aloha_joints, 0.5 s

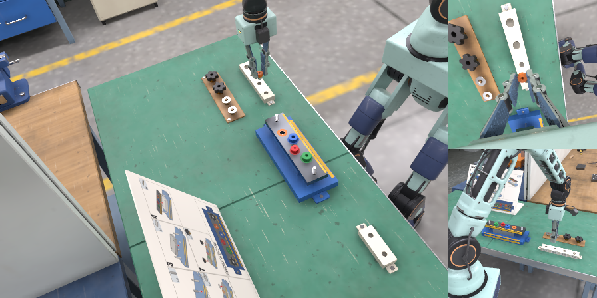R joints 51 29 13 106 -9 46 -109, 393 -311 86, 0 0 -100, -97 25 0, 19. Torso joints 328. Camera 927 397 841, -28 -56 -78, -79 59 -13
[0.885, 0.502, 0.223, 1.844, -0.148, 0.806, -1.908, 0.14, 0.328]

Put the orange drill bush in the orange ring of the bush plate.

[0.708, 0.411, 0.266, 1.866, -0.138, 0.882, -1.699, 0.00, 0.328]
